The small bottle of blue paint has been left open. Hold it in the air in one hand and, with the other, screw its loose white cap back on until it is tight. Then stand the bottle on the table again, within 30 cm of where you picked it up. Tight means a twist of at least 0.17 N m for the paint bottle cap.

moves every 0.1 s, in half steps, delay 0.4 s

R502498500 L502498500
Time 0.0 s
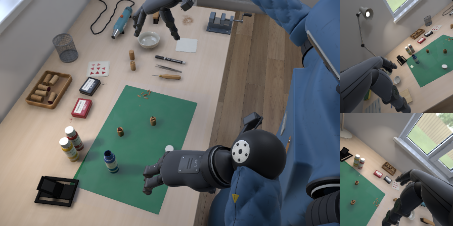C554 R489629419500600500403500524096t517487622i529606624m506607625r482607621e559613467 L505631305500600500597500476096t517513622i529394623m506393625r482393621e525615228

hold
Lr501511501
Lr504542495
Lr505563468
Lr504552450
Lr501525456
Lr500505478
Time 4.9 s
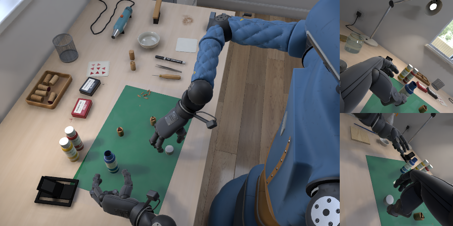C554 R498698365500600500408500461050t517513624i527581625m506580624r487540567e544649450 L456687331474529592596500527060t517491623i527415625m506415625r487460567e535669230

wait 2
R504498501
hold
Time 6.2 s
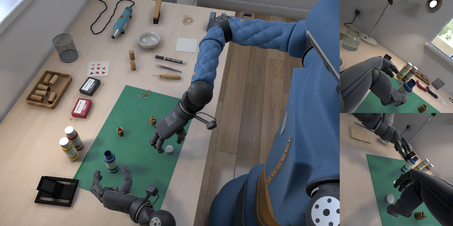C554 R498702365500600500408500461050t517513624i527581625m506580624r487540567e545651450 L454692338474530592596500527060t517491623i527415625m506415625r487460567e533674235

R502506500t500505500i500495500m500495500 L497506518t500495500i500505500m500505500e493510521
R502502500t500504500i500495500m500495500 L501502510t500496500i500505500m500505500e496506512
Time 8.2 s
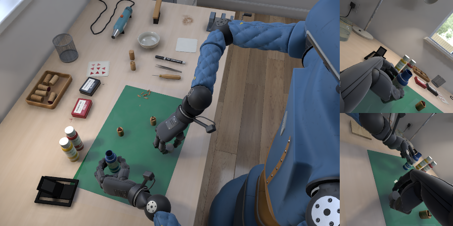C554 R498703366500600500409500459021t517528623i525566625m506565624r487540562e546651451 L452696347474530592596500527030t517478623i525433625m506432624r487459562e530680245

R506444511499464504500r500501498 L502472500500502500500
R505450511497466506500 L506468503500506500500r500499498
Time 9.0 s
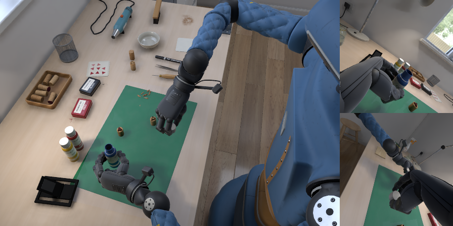C554 R500679371493600497440494420020t517528623i525565624m506565624r487541557e551636462 L454687349481530594598500520030t517478623i525433625m506432624r487459557e526673243

R494466515499466504500e496498497 L526498530500512500500
R488472514499464504500e493504493 L526498530500514500500
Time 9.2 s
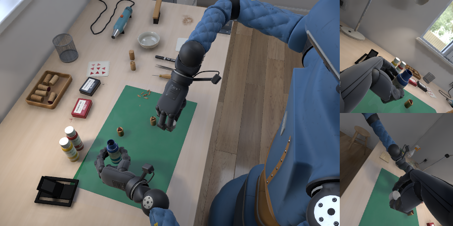C554 R500675372492600496452492413020t517528623i525565624m506564624r487542557e552634463 L456685352486530594599500515030t517478623i525433625m506432624r486457556e525671243

R486476516499464506500 L526498528498514500500
R483478518499464506500 L526498528498512500500
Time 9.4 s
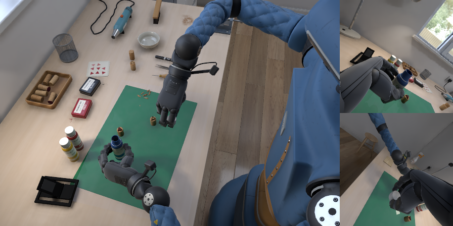C554 R499671373490599494464491407020t517528623i525565624m506564624r487542557e552633463 L459685355490530595599501510030t517478623i525433625m506432624r486457556e523670244

R481484518499464504500 L526498530500512500500
R477486517499464504500 L526498530500514500500
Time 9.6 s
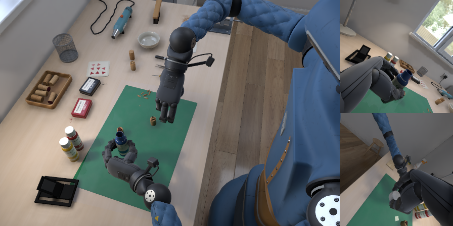C554 R498668375490599492477490403020t517528623i525565624m506564624r487542557e552633463 L462686359495530595600500505030t517478623i525433625m506432624r486457556e522670245

R477488519499464506500 L524498528498514500500
R479488517499464506500 L526498528498512500500
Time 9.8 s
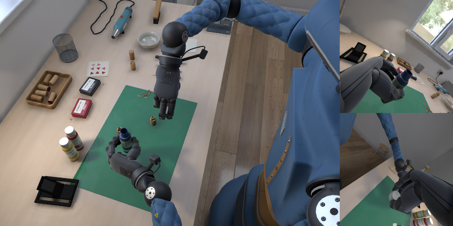C554 R495665377489599490494489401020t517528623i525565624m506564624r487542557e551634461 L466686363501531595600500499030t517478623i525433625m506432624r486457556e521669246

R479490517499466506500 L526498528500512502500
R479490517501466506500t502510498r500501500 L524498528500514502500
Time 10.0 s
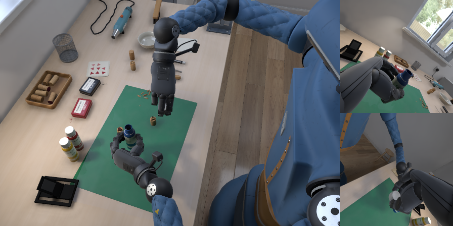C554 R492664379489599488508489401020t517528623i525565624m506564624r487542557e548635459 L468686366506531595600500494030t517478623i525433625m506432624r486457556e520669247

R479490517501464506500e472488460 L523498525498512500500
R478490515499464506500e470484455 L519498521500510500500
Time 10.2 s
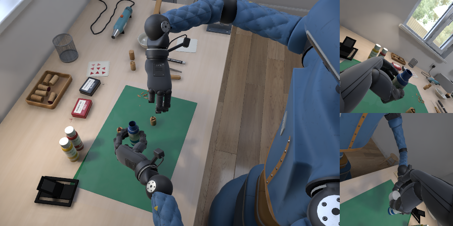C554 R490663381489598486518488402020t517528623i525565624m506564624r487542557e546635456 L470686368509532594600500491030t517478623i525433625m506432624r486457556e518668249

R478494511499466506500 L518498519500508500500
R477502505501466506500 L512498514500506500500
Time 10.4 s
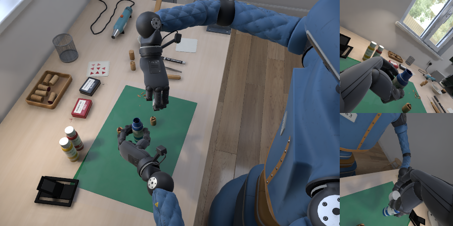C554 R488663383489598485531489406020t517528623i525565624m506564624r487542557e543635452 L473686372514532594599501485030t517478623i525433625m506432624r486457556e517668250

R478506501501466504500 L509496509500504500500
R485512494499464504500 L507498505
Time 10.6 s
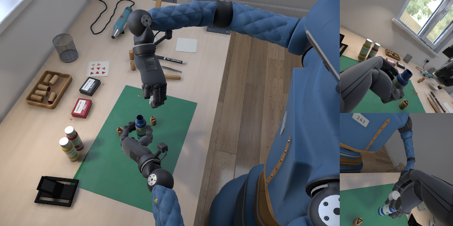C554 R484662385489598482547489413020t518527623i525565624m506564624r486543557e541633448 L476686375518532593598501481030t517478623i525433625m506432624r486457556e516667252

R490516488499466506500 L507496505500502500500
R494516485501472506500
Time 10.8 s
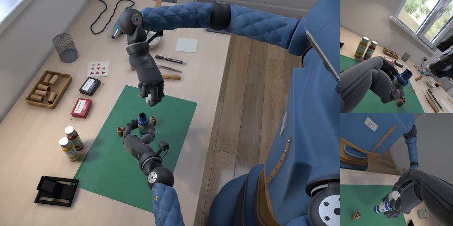C554 R482662385489598481556490418020t518527623i525565624m506564624r486543557e538632442 L476686376519532593598500479030t517478623i525433625m506432624r486457556e515666253

R498514486501480504500 L504496503
R501510490500488502500
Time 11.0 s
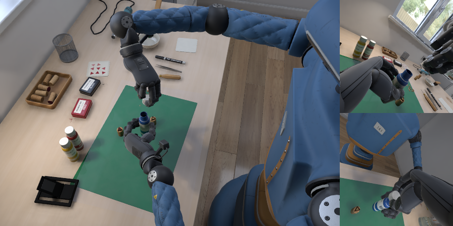C554 R480664384491597479567490426020t518527623i525565624m506564624r486543557e534632435 L477686376520532593598500479030t517478623i525433625m506432624r486457556e515666253

R501508494
hold
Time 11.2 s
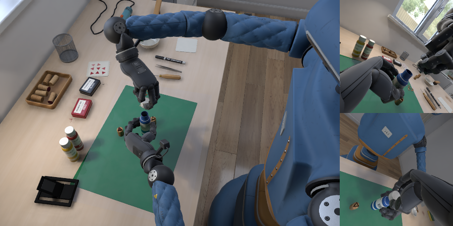C554 R479666382492597477576492436020t518527623i525565624m506564624r486543557e532631430 L477686377521532592598500478030t517478623i525433625m506432624r486457556e515666254

hold
hold
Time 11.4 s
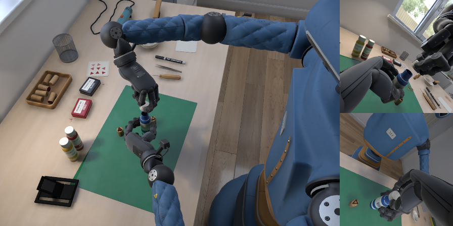C554 R479667381492597477578492439020t518527623i525565624m506564624r486543557e532631427 L477686377521532592598500478030t517478623i525433625m506432624r486457556e515666254

hold
hold
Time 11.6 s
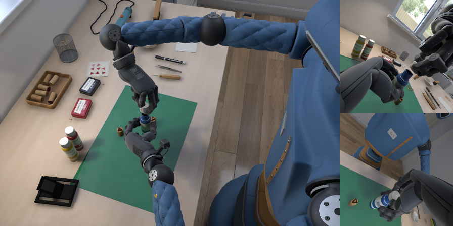C554 R478668381492597477578492439020t518527623i525565624m506564624r486543557e531632426 L477686377521532592598500478030t517478623i525433625m506432624r486457556e515666254

R506496501
hold
R506498501
hold
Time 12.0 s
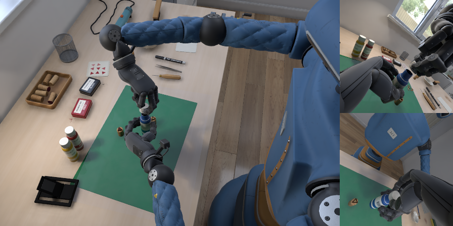C554 R478668381492597477578492438020t518527623i525565624m506564624r486543557e531632426 L477686377521532592598500478030t517478623i525433625m506432624r486457556e515666254

hold
R507500495
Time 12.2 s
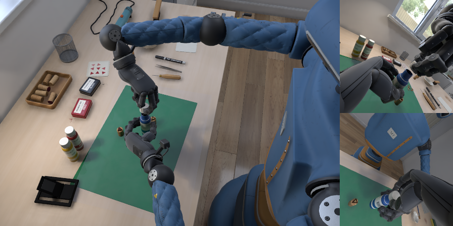C554 R479668381492597477578492438020t518527623i525565624m506564624r486543557e532632426 L477686377521532592598500478030t517478623i525433625m506432624r486457556e515666254

R507502493t500510498
R507504495
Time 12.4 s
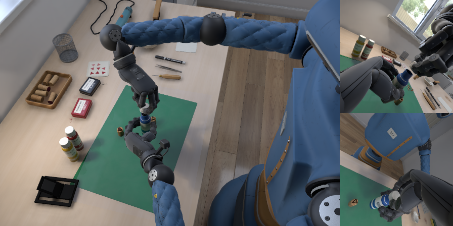C554 R479668381492597477578492438020t518527623i525565624m506564624r486543557e532632426 L477686377521532592598500478030t517478623i525433625m506432624r486457556e515666254

R504504499 Lt502489499
R504504501
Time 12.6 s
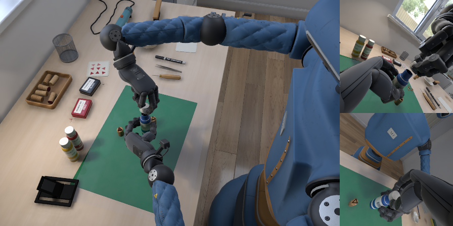C554 R479668381492597477578492438020t518527623i525565624m506564624r486543557e532632427 L477686377521532592598500478030t517478623i525433625m506432624r486457556e515666254

hold
R504500499
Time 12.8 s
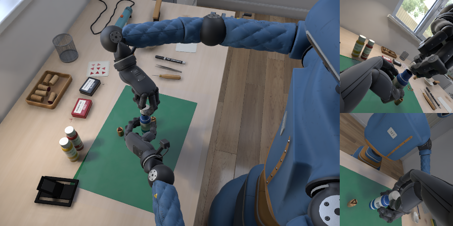C554 R479669380492597477578492438021t517527624i525565624m506564624r486543557e532633427 L477686377521532592598500478030t517478623i525433625m506432624r486457556e515666254

hold
R503500496
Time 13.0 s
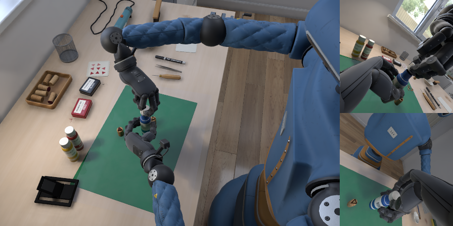C554 R479670380492597477578492438021t517527624i525565624m506564624r486543557e532633426 L477686377521532592598500478030t518478624i525432625m506432624r486457556e515666254

R503500496 L504496501498500502500
R504502499 L502496498493502503500
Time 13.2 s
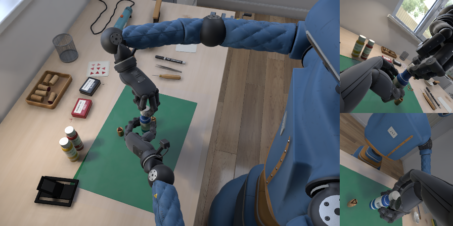C554 R479670380492597477578492438021t517527624i525565624m506564624r486543557e532633426 L477686377521532592598500478030t518478624i525432625m506432624r486457556e515666254

R504502501 L501494496487500504500
R504504501 L499492494481500505500
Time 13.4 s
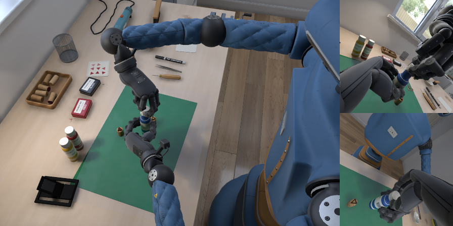C554 R479670379492597477578492438021t517527624i525565624m506564624r486543557e532633426 L477686377521532592598500478030t518478624i525432625m506432624r486457556e515666254

R504504499 L499492492481500507500e475444502
R504504499 L499492492481500507500e479450503
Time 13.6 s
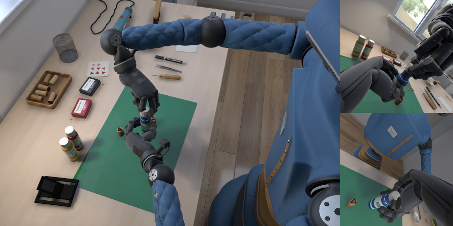C554 R479670379492597477578492438021t517527624i525565624m506564624r486543557e532633426 L478686377521534592597501477030t518478624i525432625m506432624r486457556e514665254

R504502499 L501492494483500506500e483462506
R504500501 Le489478506
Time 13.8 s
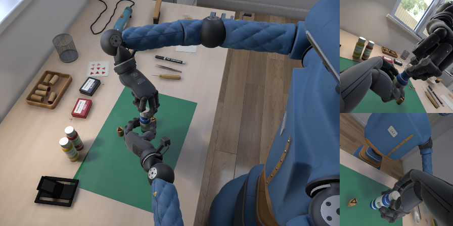C554 R479671379492597477578492438021t517527624i525565624m506564624r486543557e532634426 L477686376520541589597501478030t518478624i525432625m506432624r486457556e512660253

hold
hold
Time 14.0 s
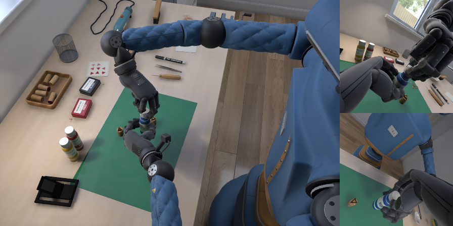C554 R479672379492597477578492438021t517527624i525565624m506564624r486543557e532634426 L477686375519547586597502478030t518478624i525432625m506432624r486457556e510655253

hold
R504502501t501518495i499492498m500492496 Lt501482496i499509498m500508498r500501501
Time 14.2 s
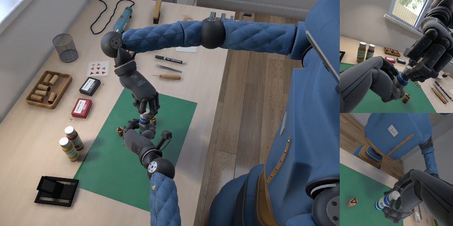C554 R479672379492597477578492438021t517527624i525565624m506564624r486543557e531634426 L477686374518551584597502478030t518478624i525432625m506432624r486457556e509652253

R502506500t503527491i499487496m500487494 Lt502473491i499514496m500513495
Rt503528490i499486496 Lt502471491
R504502499500504500500m500486494 Lt503470490i499516495m500515495
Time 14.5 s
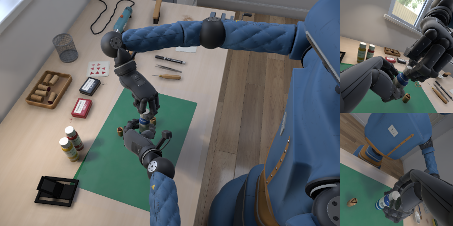C554 R479672379492597477578492438021t517527624i525565624m506564624r486543557e531634426 L477686374518551584597502478030t518478624i525432625m506432624r486457556e509652253

R504500499499520496500e506504517 L504498501500494502500r500499500
R504500501497542492500 L506498501499488504500
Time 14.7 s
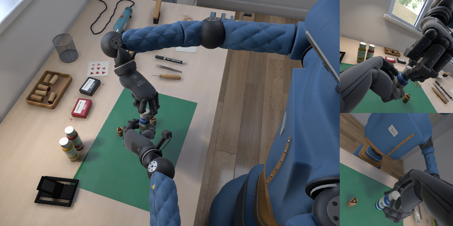C554 R479673379492597477578492438020t517528624i525565624m506564624r486543557e531635425 L477686374518551584597502477029t517478624i525433625m506432624r486457557e509652253

R504498501494568485500 L508496501501480504500
R504498503491586480500 L508496501503474507500
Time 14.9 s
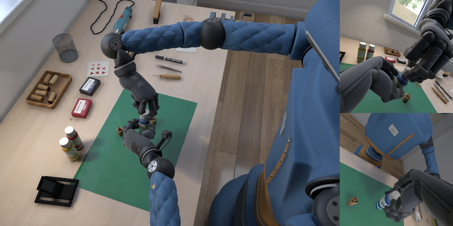C554 R478673379492597477578492438019t517528623i525565624m506564624r486543557e532635426 L477686374518551584597502477028t517477624i525433625m506432624r487458557e509652253

R504498503491594478500e549526592 L508496501503472508500
R504498501491596478500 L508496501503472507500
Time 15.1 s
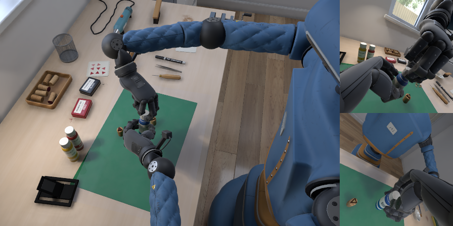C554 R478674379492597478571490430019t516529623i525565624m506564624r486543557e533636431 L477686374515551584598503480028t517477624i525433625m506432625r486457557e509655254

R504498501491590480500e548502572 L508496499503474507500
R502498500491584480500e540482558 L506498499503476507500
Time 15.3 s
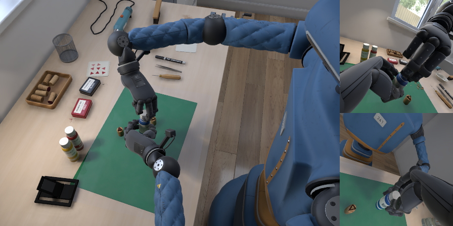C554 R478674379491597478548485413019t516529623i525565624m506564624r486543557e537640441 L477686374507551586599505489028t517477624i525433625m506432625r486457557e511660254

R502498498490574482500 L504496501503478507500
R502498498492564487500 L504496501501480504500
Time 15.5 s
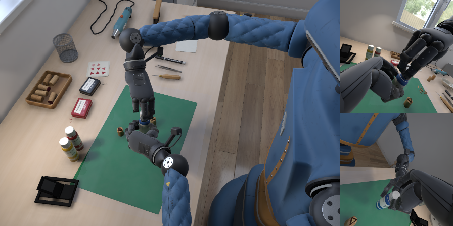C554 R479674379492597479513480403019t516529623i525565624m506564624r486543557e543641451 L477686375497550586600508499028t517477624i525433625m506432625r486457557e513664256

R502498500494558487500e515462520 L504496499501484504500
R502498500496556487500 L506496499501484504500
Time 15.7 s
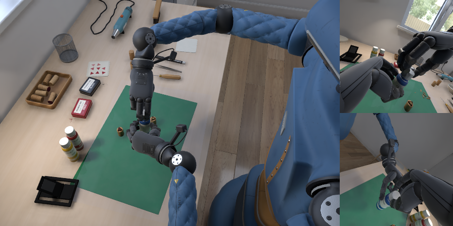C554 R479674379492597478479477405019t516529623i525565624m506564624r486543557e548639458 L477686374487549586599510509028t517477624i525433625m506432625r486457557e514668259

R502498498496554487500e503484505 L506498499501484504500e501514524
R504500499494556487500e498508498 L506498501501484504500
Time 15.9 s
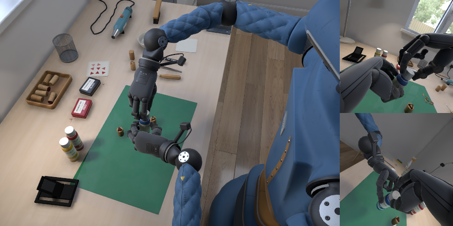C554 R479674379492597477453476415019t516529623i525565624m506564624r486543557e551636461 L477686374479548585598512517028t517477624i525433625m506432625r486457557e514671261

R502500498494556487500 L504498501501484504500
R502496498494562485500 L504496501501482504500
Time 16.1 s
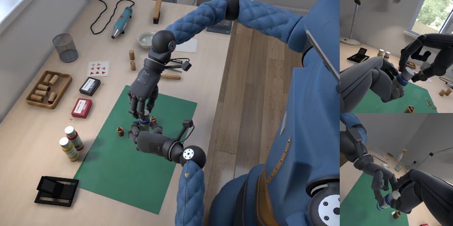C554 R479674379492597477435478427019t516529623i525565624m506564624r486543557e552631463 L477686374474548584596513523028t517477624i525433625m506432625r486457557e515673263

R500498498494572483500 L504496501503478507500
R500498498495582481500t505527490i499486495 L504498501503476507500
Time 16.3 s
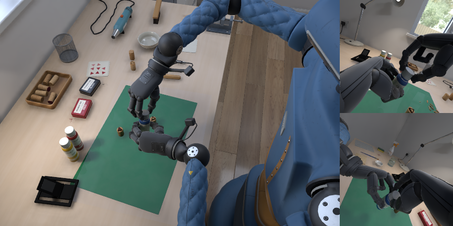C554 R479674379492597477421480443019t516529623i525565624m506564624r486543557e552632463 L478686374468547582595514529028t517477624i525433625m506432625r486457557e515674266

R502498498493590479500e457494447 L506498501503474507500
R503498496491594478500 L506498501503472507500
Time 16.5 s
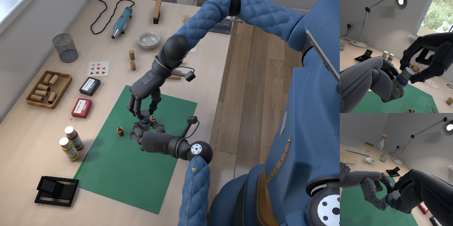C554 R479674379492597477409483462019t516529623i525565624m506564624r486543557e551632462 L478686374462546580592516535028t517477624i525433625m506432625r486457557e516676269

R502498498491596477500e450490426 L506498501501472506500e509516552
R502498498493592477500 L506498503501472506500
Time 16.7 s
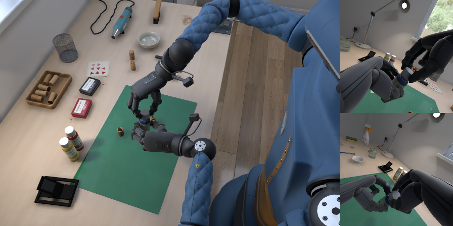C554 R479674379492597477401489489019t516528623i525565624m506564624r486543557e548632458 L478686375454544577589517543028t517477624i525433625m506432625r486457557e517679273

R502498498495582479500 L506498503503476507500e524526546
R503500496495572481500e471482437 L506498503503480507500e531532539
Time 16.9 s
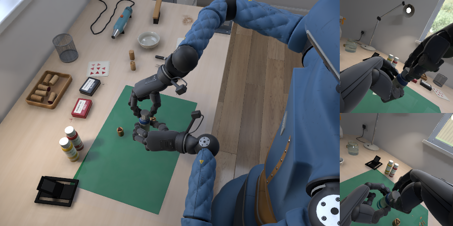C554 R479674379491597477403497524019t517528624i525565624m506563624r486543557e543631452 L478686374446542573584519552028t517477624i525433625m506432625r486457557e518682278

R503498496494562485500e479464447 L504498501501482504500
R502496498496552487500e486460456 L504496501501484504500e522518529
